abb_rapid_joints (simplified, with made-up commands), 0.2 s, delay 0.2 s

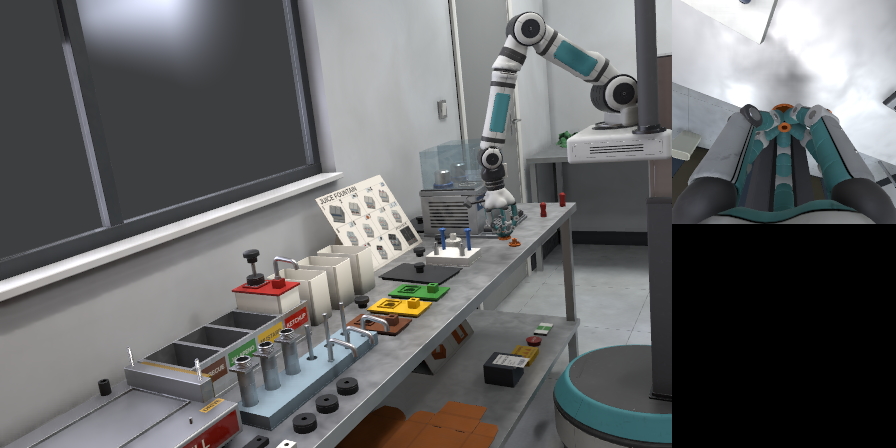R joints -35 43 122 2 21 150, 377 228 70, -9 -5 -99, -45 -89 8, 10, tips 0 -13 146, 13 -5 146, 8 10 146, -8 10 146, -12 -3 146. Torso joints 762. Base. Camera -328 2183 616, 56 -80 -21, -83 -54 -14
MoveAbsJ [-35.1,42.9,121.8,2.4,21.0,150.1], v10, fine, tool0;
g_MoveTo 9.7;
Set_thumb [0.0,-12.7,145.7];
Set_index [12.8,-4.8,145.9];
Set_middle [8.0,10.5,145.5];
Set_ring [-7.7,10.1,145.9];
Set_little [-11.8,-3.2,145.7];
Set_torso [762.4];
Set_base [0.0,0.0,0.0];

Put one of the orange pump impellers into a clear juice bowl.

MoveAbsJ [-29.1,32.2,125.4,0.8,27.6,139.9], v300, fine, tool0;
g_MoveTo 0.0;
Set_thumb [0.0,-2.4,139.4];
Set_index [-3.2,2.2,134.9];
Set_middle [-1.5,-2.3,136.2];
Set_ring [2.4,-2.9,135.9];
Set_little [4.3,-0.2,135.7];
Set_base [-0.1,-0.2,0.0];
